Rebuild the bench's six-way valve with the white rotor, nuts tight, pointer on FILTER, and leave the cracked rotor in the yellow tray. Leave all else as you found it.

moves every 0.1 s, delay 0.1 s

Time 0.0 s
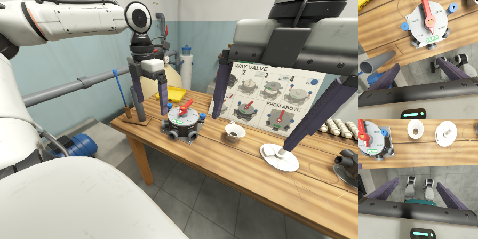C538 R534543296500600500577500436128e575488234 L472564351500600500577500436128e406502316 E540538

hold
R500498500 L500498500
R500494500e500494500 L500494500e500494500
R500488500e500487500 L500488500e500488500
R500483500e500482500 L500483500e500482500
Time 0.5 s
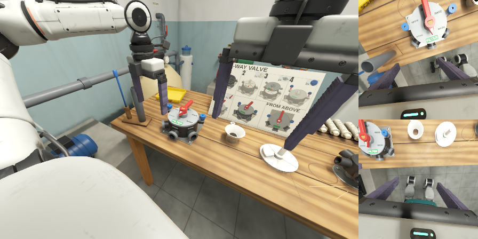C538 R534542296500600500577500436128e575488234 L472564351500600500577500436128e406503315 E540538

R500479500e500480500 L500479500e500479500
R500474500e499478500 L500474500e501477499
R500476500e499479500 L500475500e500478499
R500479500e500480500 L500479500e500480500
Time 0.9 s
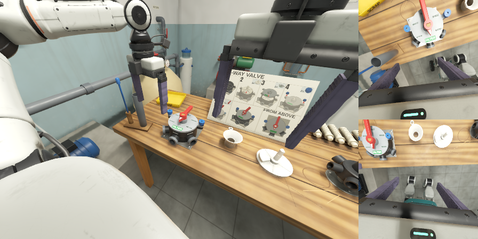C538 R534541296500600500577500436128e575487234 L472562351500600500577500436128e406502315 E540538

R500480500e500480500 L500481500e500480500
R500480500e500480500 L500480500e500480500
R500481500e500480500 L500480500e500480500
R500480500e500480500 L500480500e500480500
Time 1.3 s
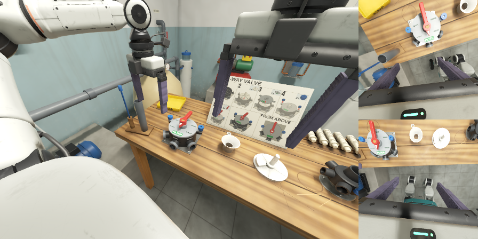C538 R534541296500600500577500436128e575488234 L472562351500600500577500436128e406503315 E540538

R500479500e500480500 L500480500e500480500
R500481500e500480500 L500481500e500480500
R500481500e500480500 L500481500e500480500
R500480500e500480500 L500480500e500480500
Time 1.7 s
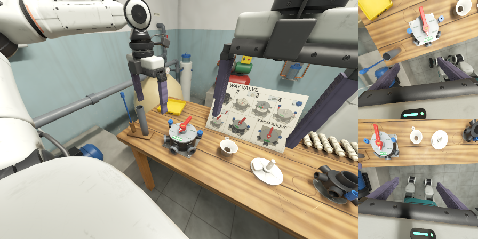C538 R534541296500600500577500436128e575487234 L472562351500600500577500436128e406502315 E540538

R500480500e500480500 L500480500e500480500
R500481500e500480500 L500481500e500481500
R500481500e500480500 L500481500e500481500
R500480500e500480500 L500481500e500481500
